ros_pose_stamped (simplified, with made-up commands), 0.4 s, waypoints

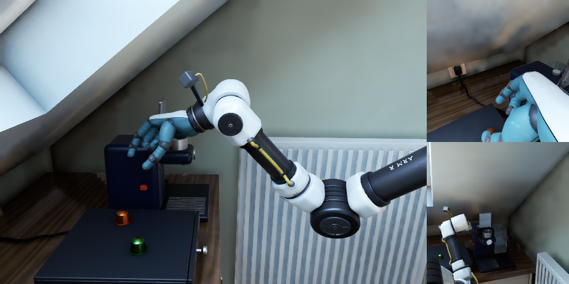R 603 -382 213, 58 32 -75, 62 -77 16, 31, tips 15 15 124, 15 78 126, 6 43 74, -10 40 66, -21 39 60. Camera 475 256 441, -4 -96 -29, -100 4 1
pose: {position: {x: 0.6026, y: -0.3823, z: 0.2134}, orientation: {x: -0.873, y: -0.339, z: -0.349, w: 0.046}}
gripper: {position: 0.0306}
thumb: {thumb_x: 0.0150, thumb_y: 0.0152, thumb_z: 0.1244}
index: {index_x: 0.0149, index_y: 0.0782, index_z: 0.1256}
middle: {middle_x: 0.0063, middle_y: 0.0435, middle_z: 0.0744}
ring: {ring_x: -0.0097, ring_y: 0.0402, ring_z: 0.0661}
little: {little_x: -0.0209, little_y: 0.0386, little_z: 0.0598}

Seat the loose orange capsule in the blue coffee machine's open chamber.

pose: {position: {x: 0.6451, y: -0.3842, z: 0.1199}, orientation: {x: -0.934, y: -0.249, z: -0.249, w: 0.067}}
gripper: {position: 0.0304}
thumb: {thumb_x: 0.0152, thumb_y: 0.0149, thumb_z: 0.1245}
index: {index_x: 0.0155, index_y: 0.0784, index_z: 0.1253}
middle: {middle_x: 0.0065, middle_y: 0.0436, middle_z: 0.0749}
ring: {ring_x: -0.0098, ring_y: 0.0402, ring_z: 0.0666}
little: {little_x: -0.0206, little_y: 0.0386, little_z: 0.0600}
